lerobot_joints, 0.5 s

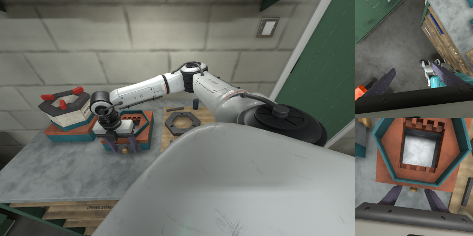R joints 79 51 -90 98 -102 83 109, 478 -280 855, 3 -6 -100, -87 -49 0, 76. L joints -8 136 38 96 -40 104 -149, 348 311 1255, 0 0 -100, 0 -100 0, 128. Torso joints 374. Base. Head -62 41. Camera 109 -73 1351, 35 -66 -66, -88 -47 0
{"right_j1.pos": 78.8, "right_j2.pos": 51.3, "right_j3.pos": -90.4, "right_j4.pos": 98.4, "right_j5.pos": -102.1, "right_j6.pos": 83.4, "right_j7.pos": 108.7, "right_grip.pos": 60, "left_j1.pos": -7.5, "left_j2.pos": 135.8, "left_j3.pos": 37.6, "left_j4.pos": 95.5, "left_j5.pos": -40.4, "left_j6.pos": 104.3, "left_j7.pos": -148.7, "left_grip.pos": 100, "t1.pos": 373.6, "forward.pos": 0.0, "left.pos": 0.0, "turn_left.pos": 0.0, "pan.pos": -62.0, "tilt.pos": 41.3}

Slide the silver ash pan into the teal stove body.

{"right_j1.pos": 81.2, "right_j2.pos": 51.7, "right_j3.pos": -89.1, "right_j4.pos": 100.9, "right_j5.pos": -101.0, "right_j6.pos": 86.9, "right_j7.pos": 110.2, "right_grip.pos": 28, "left_j1.pos": -7.5, "left_j2.pos": 135.7, "left_j3.pos": 37.6, "left_j4.pos": 95.6, "left_j5.pos": -40.4, "left_j6.pos": 104.4, "left_j7.pos": -148.7, "left_grip.pos": 100, "t1.pos": 373.7, "forward.pos": 0.0, "left.pos": -0.1, "turn_left.pos": 0.0, "pan.pos": -62.0, "tilt.pos": 41.3}
